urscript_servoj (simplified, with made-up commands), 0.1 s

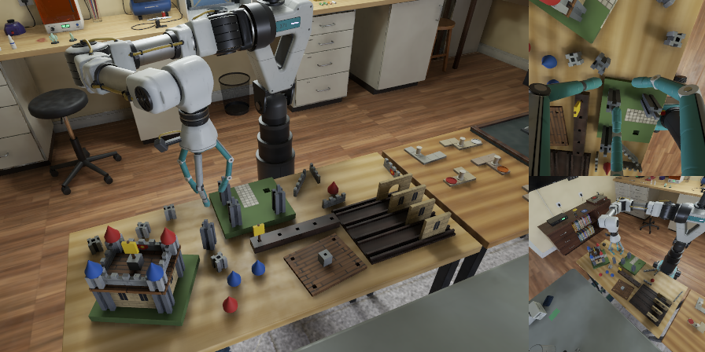R joints 115 86 -102 102 -87 97 47, 420 -454 148, -2 1 -100, -86 50 2, 52, tips 0 -33 199, 28 16 200, -28 16 199. Torso joints 276. Base. Camera 1082 -665 720, -69 38 -61, 51 86 -4
servoj([1.9994, 1.4966, -1.7880, 1.7842, -1.5112, 1.7002, 0.8159])
rq_move(179)
set_thumb([0.000, -0.033, 0.199])
set_index([0.028, 0.016, 0.200])
set_middle([-0.028, 0.016, 0.199])
set_torso([0.276])
set_base([0.000, 0.000, 0.0000])

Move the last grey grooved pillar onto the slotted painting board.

servoj([1.9726, 1.4655, -1.7917, 1.6852, -1.5298, 1.6576, 0.8493])
set_base([0.000, 0.000, 0.0002])
